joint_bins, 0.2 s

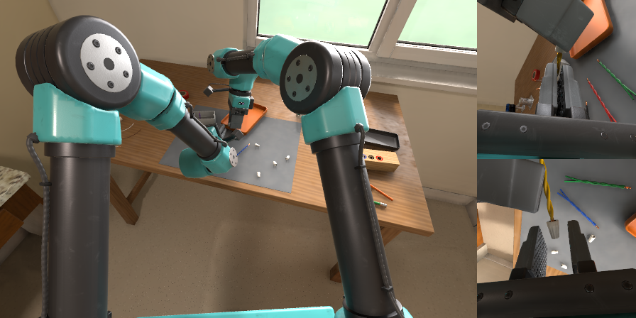R joints -20 54 70 -4 74 109, 681 -23 158, -27 17 -95, 96 12 -25, 28. L joints -22 45 122 10 -60 88, 656 30 150, 93 -30 -22, -30 -27 -92, 4. Camera 48 -4 696, 66 -3 -75, -5 -100 0

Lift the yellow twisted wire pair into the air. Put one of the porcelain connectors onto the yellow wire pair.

135 126 128 155 122 113 75 128 128 128 128 128 128 0
